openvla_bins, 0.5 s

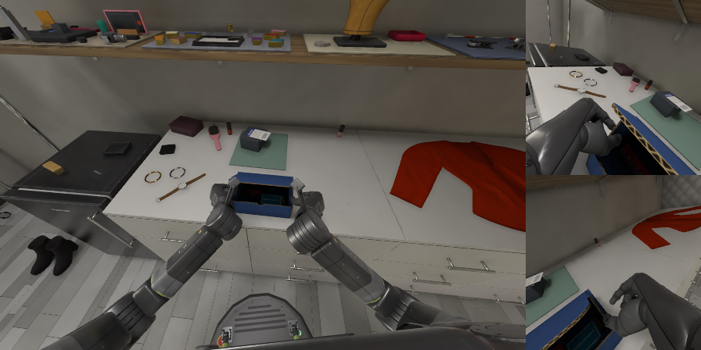R 118 74 597, -36 -3 93, 90 -28 33, 9, tips 15 30 125, 16 64 125, 7 43 73, -10 40 63, -21 39 59. L -109 50 659, 39 -10 91, 87 36 -33, 0, tips 15 -39 125, 16 -55 126, 7 -44 67, -10 -42 60, -22 -41 54. Base. Head -5 46. Camera 1406, 0 -68 -74

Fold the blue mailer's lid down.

156 117 117 90 87 91 23 128 128 128 128 128 128 127 128 130 128 128 129 128 128 129 128 128 128 128 128 128 0 129 128 129 128 128 128 128 128 129 128 128 128 128 129 129 128 128 128 128 128
